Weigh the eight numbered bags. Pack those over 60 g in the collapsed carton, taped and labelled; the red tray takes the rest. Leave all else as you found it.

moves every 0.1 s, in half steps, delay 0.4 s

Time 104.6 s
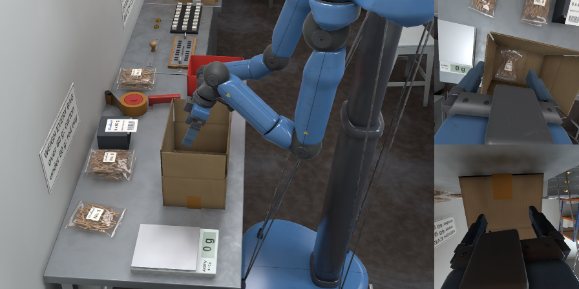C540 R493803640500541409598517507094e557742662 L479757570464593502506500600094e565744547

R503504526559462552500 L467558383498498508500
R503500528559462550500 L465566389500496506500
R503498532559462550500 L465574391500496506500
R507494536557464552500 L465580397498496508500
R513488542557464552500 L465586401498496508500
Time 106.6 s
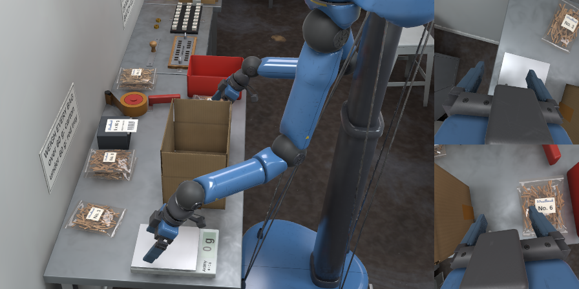C540 R500800663443582504506499600094e611736648 L455797496450587500500500600094e553743538

B514483463
B519477450
B520474445
B518477450
B514483463
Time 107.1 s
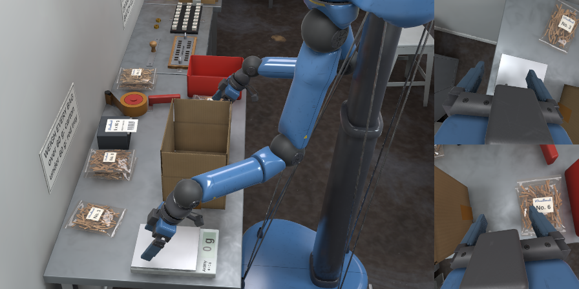C540 R501799666443582506508499600094e611736649 L452797500450586501502500600094e550743540

B506493482
hold
hold
hold
hold
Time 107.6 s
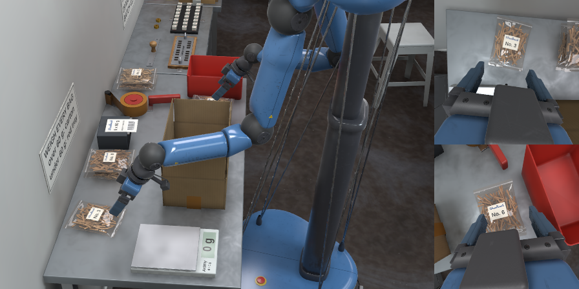C540 R505801696445582515526500597094e611736657 L427797542451587509520501598094e532743562

hold
hold
hold
hold
hold
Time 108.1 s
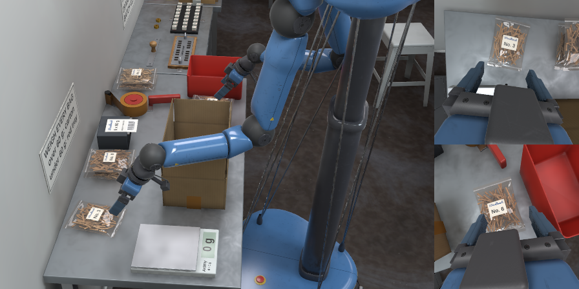C540 R507799694445582516526499596094e612736657 L428797540451586511520500598094e532743562

L500530490
L498554488
L497540494
hold
hold
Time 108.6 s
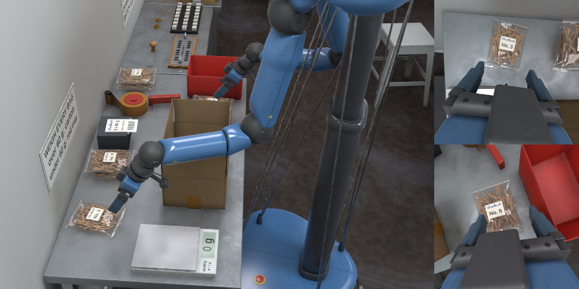C540 R507800695445582516527499596094e612736657 L428797541451587510521500598094e532743562

hold
hold
hold
L453516509
L408534519
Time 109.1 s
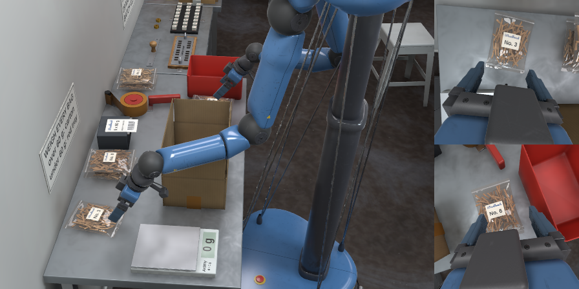C540 R506800695445582516527499596094e612736657 L427805540451587510521500598094e530742561

L402542520
L419550515
L451556509
L482558503500500500460
L500540500500500500460
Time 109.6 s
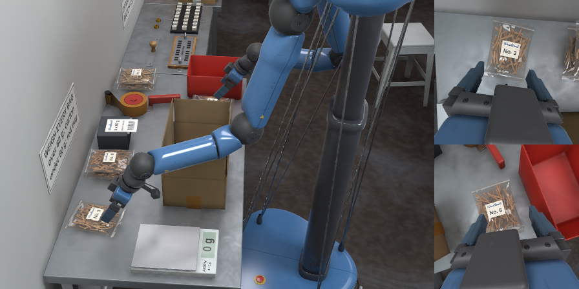C540 R507800695445582516527499596094e612736657 L418808541451586510521500598094e521740559

L504514499500500500490
L504504499500500500490
L502504500500500500490
L500504500500500500490
L500502500500500500490
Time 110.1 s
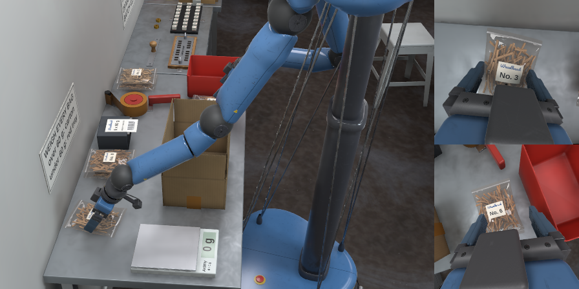C540 R507800695445582516527499596094e612736657 L406822544451587510521500598087e502731555

L502502500500500500490
L502502500500500500490
L502502500500500500490
L502500500500500498490
L502502500500500498490
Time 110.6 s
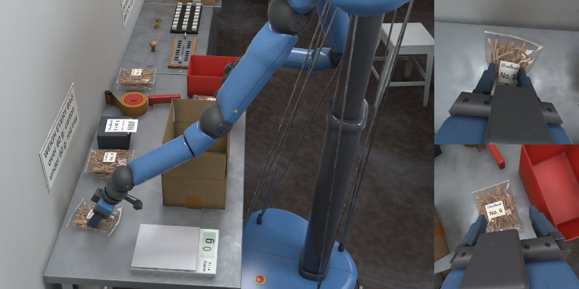C540 R507800695445582516527499596094e612736657 L406822544451586511521500598050e502731555

L500502502500500500490
L500500500500500500490
L500500500500500500490
hold
hold
